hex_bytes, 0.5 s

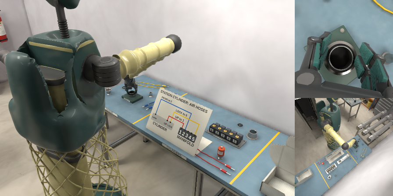R -160 1021 1897, 5 83 56, 100 -2 -7, 59. Base. Camera 1099, -2 50 86, 100 3 0

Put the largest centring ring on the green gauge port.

8008008008008008004E8800800800
